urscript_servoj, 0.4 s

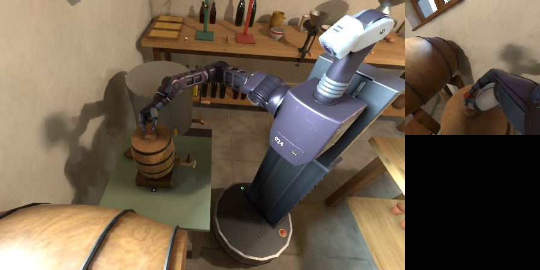R joints -37 71 40 110 94 -37 48, 452 -368 295, 38 73 -57, 88 -47 -2, 3, tips 14 29 104, 13 51 105, 6 38 53, -9 36 47, -18 35 43. Torso joints 657. Base. Camera 606 152 841, -42 -52 -74, -81 58 5
servoj([-0.6465, 1.2333, 0.7030, 1.9248, 1.6471, -0.6418, 0.8313])
rq_move(245)
set_thumb([0.014, 0.029, 0.104])
set_index([0.013, 0.051, 0.105])
set_middle([0.006, 0.038, 0.053])
set_ring([-0.009, 0.036, 0.047])
set_little([-0.018, 0.035, 0.043])
set_torso([0.657])
set_base([0.000, 0.000, 0.0000])

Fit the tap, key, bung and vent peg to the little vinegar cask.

servoj([-0.6467, 1.2300, 0.6918, 1.9250, 1.6431, -0.6343, 0.8274])
rq_move(255)
set_thumb([0.013, 0.041, 0.100])
set_index([0.015, 0.040, 0.101])
set_middle([0.006, 0.037, 0.054])
set_ring([-0.009, 0.036, 0.046])
set_little([-0.018, 0.034, 0.043])
set_base([0.000, 0.000, -0.0002])
